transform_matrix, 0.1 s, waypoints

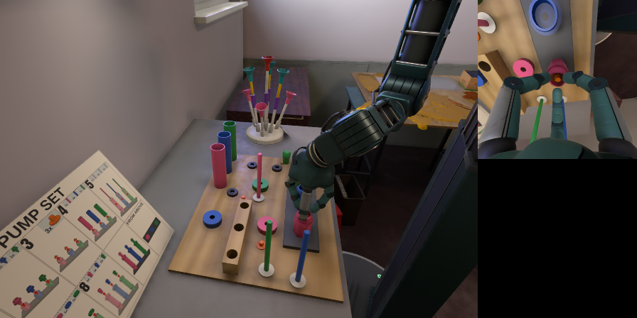R 200 235 105, 0 0 -100, -94 34 0, 24, tips 0 -21 152, 17 10 152, -18 10 152. Base. Camera 99 685 549, 44 -70 -56, -85 -52 -2
matrix: -0.344 -0.939 0.000 0.200 -0.939 0.344 0.004 0.235 -0.004 0.001 -1.000 0.105; gripper: 0.024; thumb: 0.000 -0.021 0.152; index: 0.017 0.010 0.152; middle: -0.018 0.010 0.152
base: 0.000 0.000 0.000

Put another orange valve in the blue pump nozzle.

matrix: -0.344 -0.939 0.003 0.213 -0.939 0.344 -0.004 0.237 0.003 -0.004 -1.000 0.116; gripper: 0.032; thumb: 0.000 -0.025 0.152; index: 0.021 0.012 0.153; middle: -0.022 0.012 0.153
